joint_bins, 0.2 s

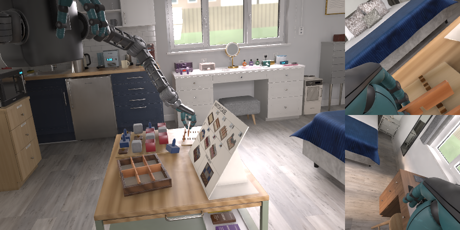R joints 77 67 -49 89 -108 83 -163, 598 -448 607, 0 0 -100, 100 0 0, 96, tips 15 -12 123, 21 106 124, 4 106 125, -13 107 122. L joints 29 69 -81 84 -2 -26 104, 440 504 66, 4 0 -100, -94 -33 -4, 1, tips 15 -38 124, 23 -54 125, 6 -54 125, -10 -41 62. Torso joints 569. Base. Camera 1032 -936 590, -42 87 -28, 91 41 -7

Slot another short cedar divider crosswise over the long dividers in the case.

128 128 128 128 128 128 128 255 128 128 128 128 128 128 128 128 128 128 128 128 137 148 125 160 139 128 103 0 128 128 128 128 128 128 128 128 128 128 128 127 128 128 128 128
